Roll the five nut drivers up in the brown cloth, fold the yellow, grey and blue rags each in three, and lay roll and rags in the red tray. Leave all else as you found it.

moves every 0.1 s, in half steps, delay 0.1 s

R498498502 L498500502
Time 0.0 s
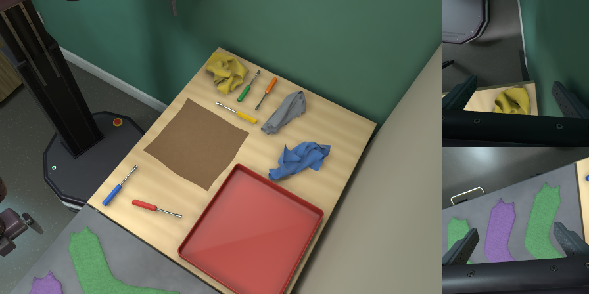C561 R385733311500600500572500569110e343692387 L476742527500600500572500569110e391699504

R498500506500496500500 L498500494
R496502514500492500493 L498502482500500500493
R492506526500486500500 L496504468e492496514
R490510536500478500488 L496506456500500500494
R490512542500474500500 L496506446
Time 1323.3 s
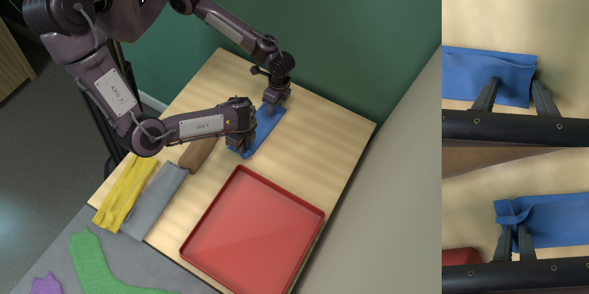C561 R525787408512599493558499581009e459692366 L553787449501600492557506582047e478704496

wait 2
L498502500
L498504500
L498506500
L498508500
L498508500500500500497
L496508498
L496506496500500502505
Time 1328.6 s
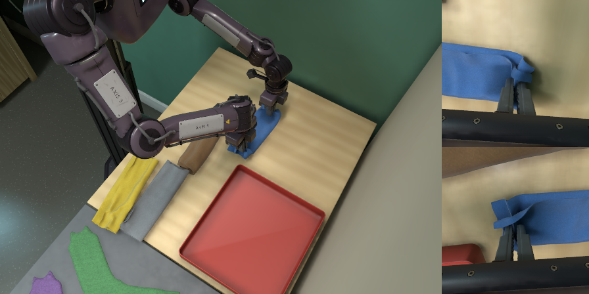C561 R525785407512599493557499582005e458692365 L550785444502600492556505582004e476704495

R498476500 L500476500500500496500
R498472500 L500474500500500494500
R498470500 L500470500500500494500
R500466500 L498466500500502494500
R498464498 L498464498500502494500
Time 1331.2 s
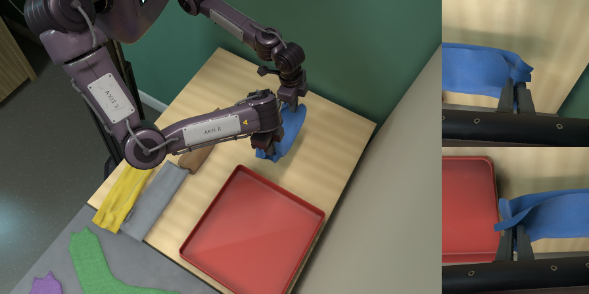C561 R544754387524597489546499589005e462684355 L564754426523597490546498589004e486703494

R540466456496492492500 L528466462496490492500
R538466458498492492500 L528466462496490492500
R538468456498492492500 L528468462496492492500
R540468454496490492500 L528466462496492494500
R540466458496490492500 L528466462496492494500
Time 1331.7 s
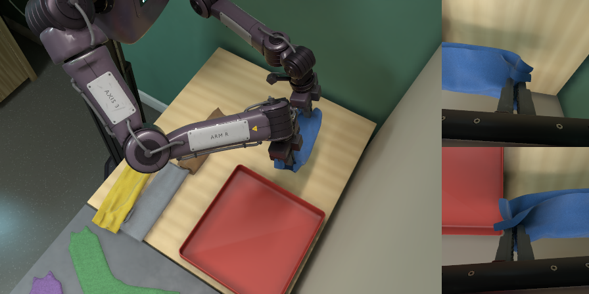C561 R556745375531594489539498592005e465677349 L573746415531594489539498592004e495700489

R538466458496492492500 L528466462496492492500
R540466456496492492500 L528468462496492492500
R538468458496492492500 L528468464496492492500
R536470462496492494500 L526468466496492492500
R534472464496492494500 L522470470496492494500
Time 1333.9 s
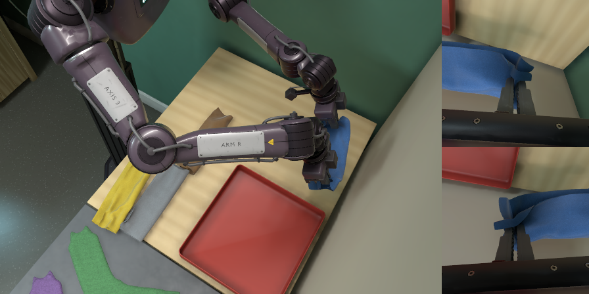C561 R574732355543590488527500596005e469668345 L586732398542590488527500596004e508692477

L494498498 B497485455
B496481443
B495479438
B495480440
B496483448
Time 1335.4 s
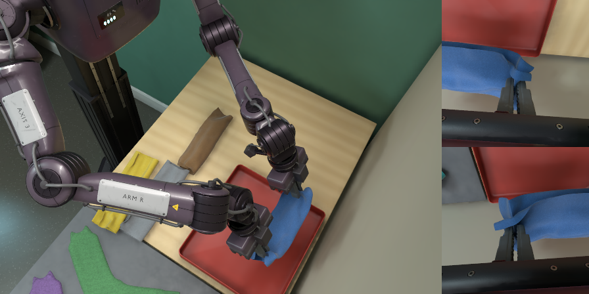C561 R531732308538590477553500585005e428668328 L554732346537590477553500584004e503692444

hold
hold
R498498502
R496506502e506506502 L498506502e500504494
R496518502e506520502 L498520502e500518494
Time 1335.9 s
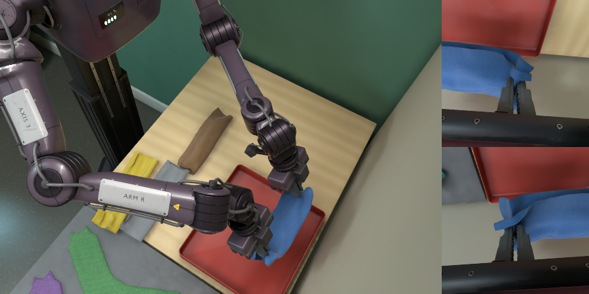C561 R531732309538590477553500585005e428668328 L555732346537590477553500585004e503692444

R498532504e506534502 L498532504e500532494
R500542502e508540502 L500542504e500538494
R500552502e508542504 L500552502e500540494
R500546502e506542504 L500548502e500538494
R498538504e506540502 L498538502e500538494
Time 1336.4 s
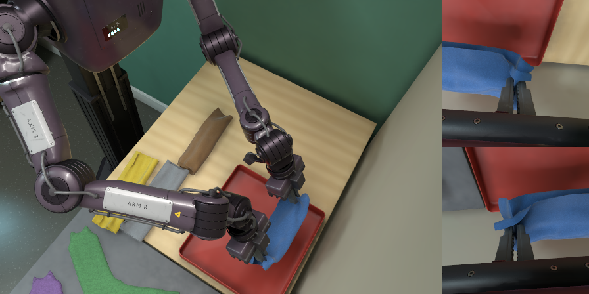C561 R531744308538590477553500585005e428677329 L555744346537590477553500585004e503701444

R498538504e506540502 L498538504e500538494
R498538504e508540502 L498536504e500538494
R500538504e508540502 L500538502e500538494
R500536502e508540502 L500538502e502538494
R498538502e506540502 L500540504e500538494
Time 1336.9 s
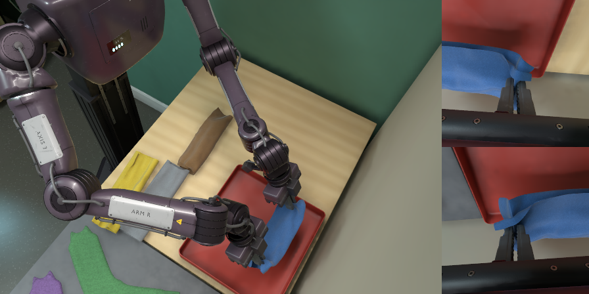C561 R531755309538590477553500585005e428688329 L555755346537590477553500585004e503712444

R498536502e506538502 L500536504e500536494
R498538502e506538502 L498538502e500536494
R498536502e506538502 L498536502e502536494
R498530504e508536500 L500528502e502536494
R500516504e508524500 L500514502e502526494
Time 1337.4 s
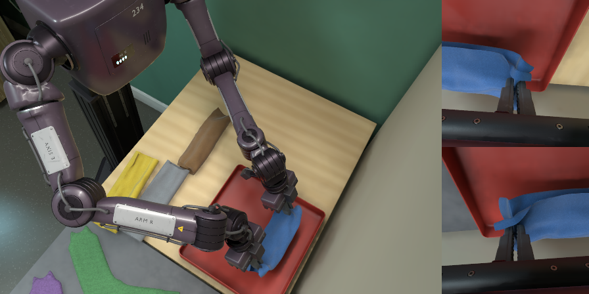C561 R531766309538590477553500585005e428699329 L554766346537590477553500585004e503723444

R500502502
hold
hold
hold
hold
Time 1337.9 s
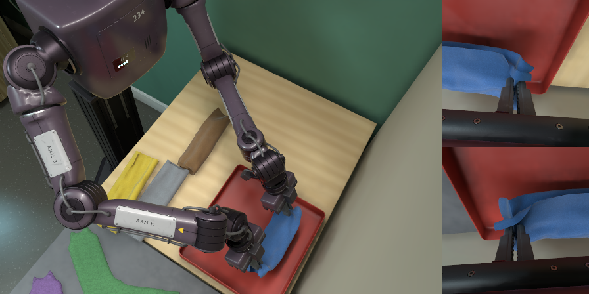C561 R531767309538590477553500585005e428703328 L555767346537590477553500585004e503727444

R500504500 L500506502
R500510500 L502510500
R502516498 L504516498
R504520496 L504518496
R506522494500502500500 L506522494
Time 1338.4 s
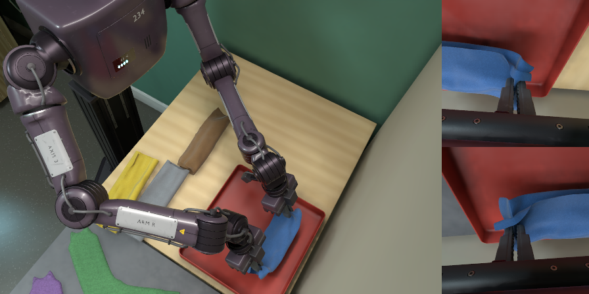C561 R531770308538590477553500585005e428703329 L555770345537590477553500585004e503727443

R506522494 L506522494
R508522494 L508522496
R508520496500500502500 L508520496500500502500
R508518496502500504500 L508518496
R508516496502500504500 L510516496502500504500
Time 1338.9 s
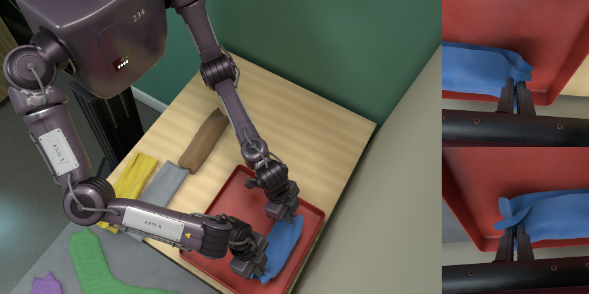C561 R534776306536590477553500584005e432704331 L558776343536590477553500585004e502725440

R508514494502500504500 L512514498502500504500
R508514496502500504500 L510514498502500504500
R508512496502502504500 L508514498504500504500
R506510498502500504500 L508510496502500504500
R504510498502500504500 L506510498502500504500
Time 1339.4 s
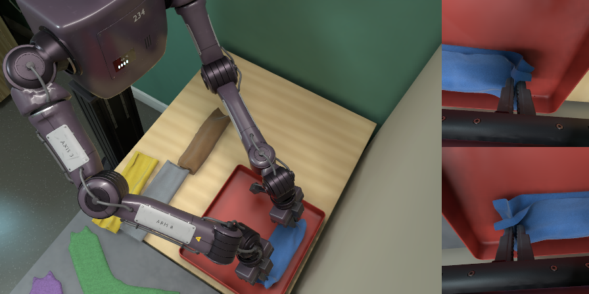C561 R536781304533592479554500584005e439702334 L560781342533592480553500585004e503722435

R504508498 L506510500
R504508498 L504508500
R502508498 L504508500
R502506500 L504506500
R502504500 L504504500
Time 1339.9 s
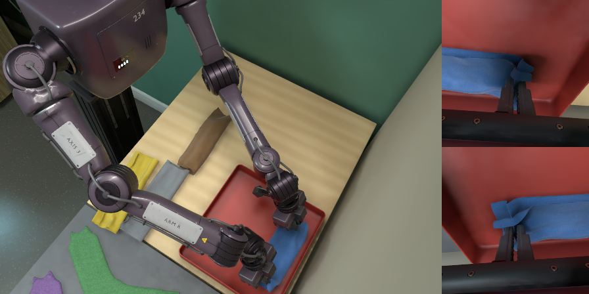C561 R538784302531593480554500584005e444700337 L562784340531593480553500585004e504719432

R500502500 L502504502
R500500502 L502502502
hold
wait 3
R496498502
R494498502
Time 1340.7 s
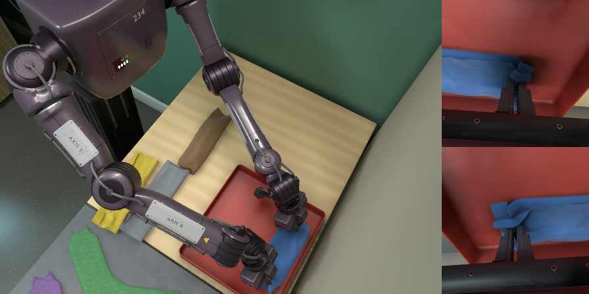C561 R539785302531593480554500584005e446700339 L563785340531593480553500585004e504718431

hold
hold
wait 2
L498500504
L498502504
R496500504
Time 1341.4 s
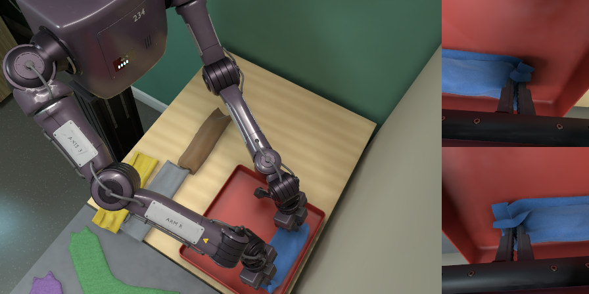C561 R539785302531593480554500584005e446700338 L563785340531593480553500585004e504718431

L498500502
L498502502
R496500500500500500510 L500502506500500500510
R494500496500500500509 L504500510
R494500496500500500512 L504500512500500500514
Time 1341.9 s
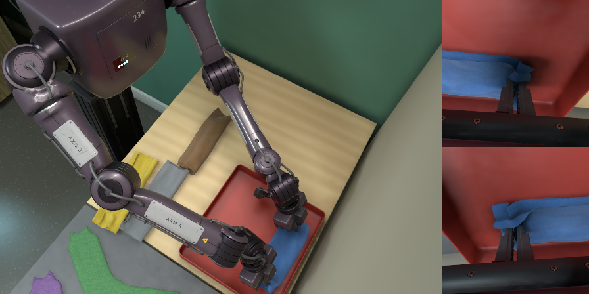C561 R538785302531593480554500584005e446700338 L563786340531593480553500585004e504718431

R492500496 L504500510
R494498498500500500509 L502500508500500500505
L502500508
R496496500500500500503 L502500508500500500505
R496494500 L502502508
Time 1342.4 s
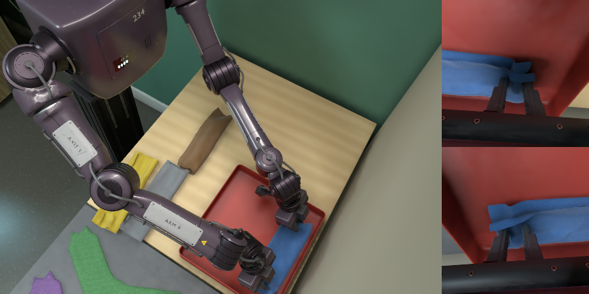C561 R538785300531593480554500584023e446700338 L564786342531593480553500585028e505719432

R496496500500500500504 L500502506500502500504
R496498500 L500502508
R496500500500500498503 L500502508500500500505
R494500500 L502504508
R494502500498500500503 L502504508500500500504
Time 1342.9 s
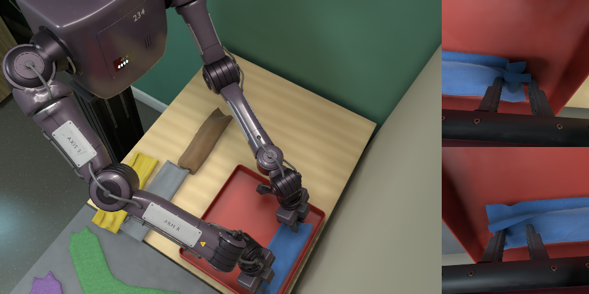C561 R537785299532593480554500584030e445700338 L565786343531593480554500584037e505720433

R494502500 L502502510
R496502500500500500503 L502502510502500500504
R494502498 L504504508
L502504508
hold
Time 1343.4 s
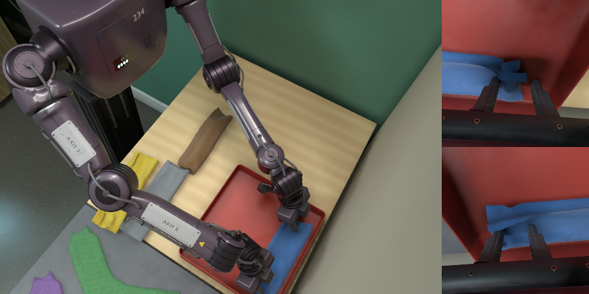C561 R537786299532593480553500584035e445700337 L566786344531593479554501584046e505720434

L502502506
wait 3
L500500504
hold
L500498506502498498500
L500496506
L500496504500500498496
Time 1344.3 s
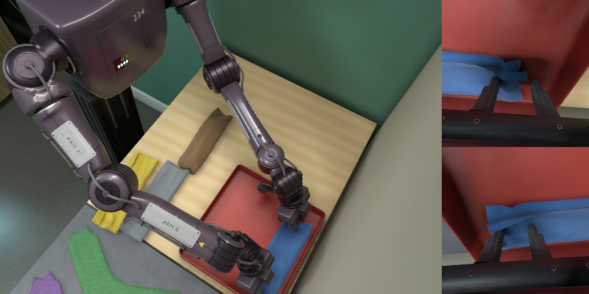C561 R537786299532593480553500585035e445700337 L566786344531593480553500585046e505720434

hold
L500498502500500500495
hold
L500496504500500500495
L500496506
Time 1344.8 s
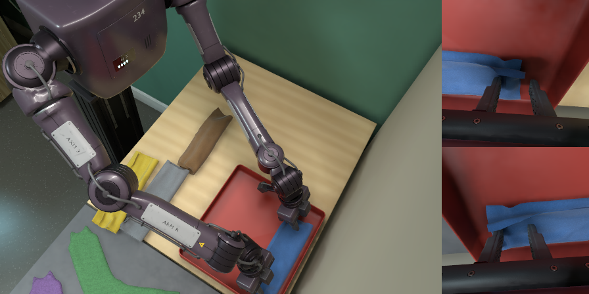C561 R537786299532593480554500584035e445700337 L566785345532593480553500585041e505721435

L502498506500500500495
L502498506
L502498506500500500495
L502498508
L504498508500500498495
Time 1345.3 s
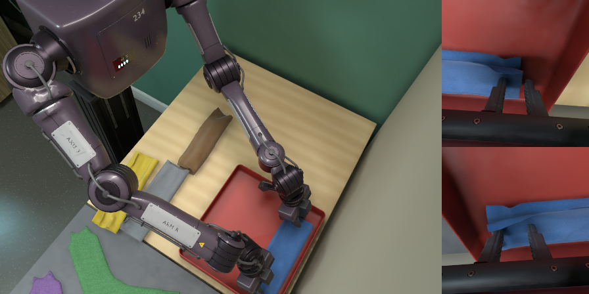C561 R537786299532593480554500584035e445700337 L567785346532593480553500585026e505721435

L504498508
L504498508500500500494
L506498510
L506498510
hold
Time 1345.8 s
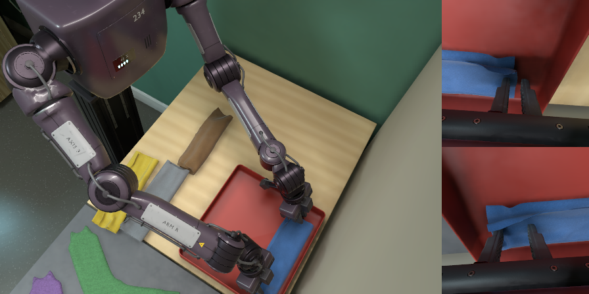C561 R537786299532592480554500584035e445700337 L568785348532593481553499585015e505722437

L500498504
hold
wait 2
L498496502
L496494500
R494500502502500502500 L494494502
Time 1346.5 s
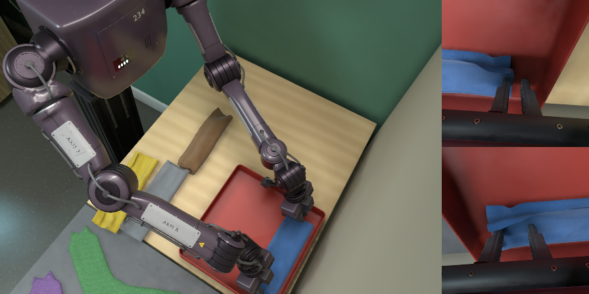C561 R537786299532593480554500584035e445700337 L569785348532593481553499585015e506722437

L492494502498502502500
L490496506
L486496508500500500500
L482498510
L482498510
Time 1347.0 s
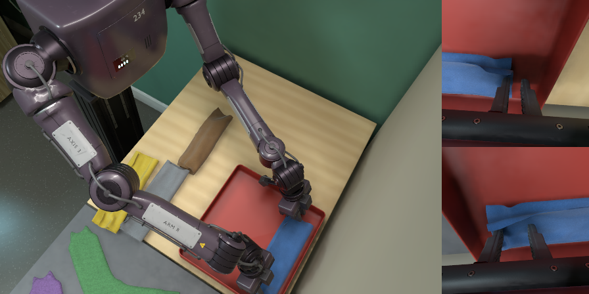C561 R537786298531593480554500584035e445700338 L566784349531593480554500584015e504724439

L482498512
L482498512
L480500514
L482498512
R496496506 L484492508
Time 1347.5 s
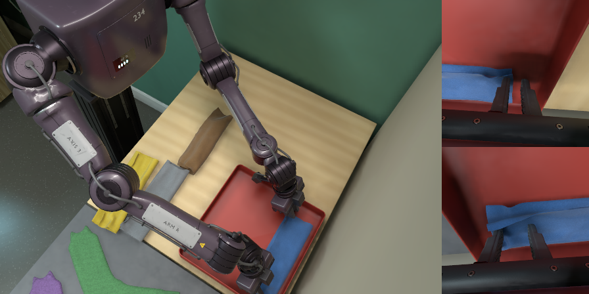C561 R537786298531593480554500584035e445700338 L562784351532593480554500584015e502727443

R496494506 L486484506
R496492506 L486478506
R494490508 L486476504500500500503
R490492510 L488478502
R488494510 L492484504500500500504
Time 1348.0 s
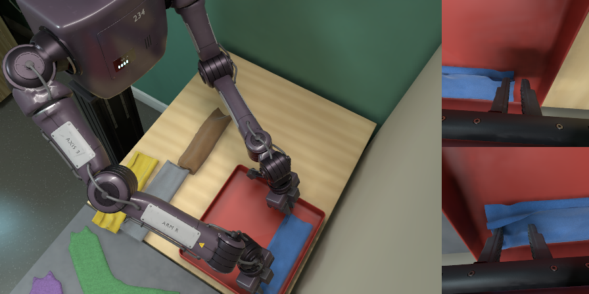C561 R536785299531593480554500584036e444700337 L558780353532593480554500584015e501729446

R486496510 L494488504
R482498512 L496490502
R482498514 L496490502
R480498514 L494488504500500500504
R480498514 L494488504
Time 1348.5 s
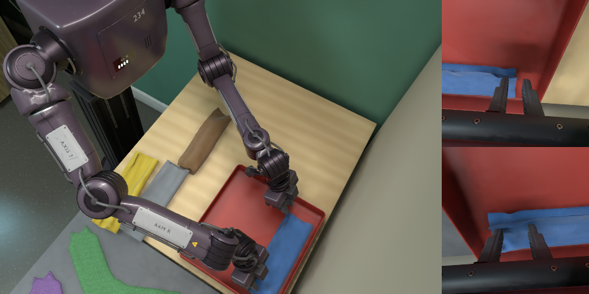C561 R533784301531593480554500584036e438703334 L556777353532593480554500584019e500729447

R480496514 L494490504500500500503
R480494516 L492488504
R480488514 L490486506500500500503
R482476512 L486484506
R482464512 L484484506500500500503
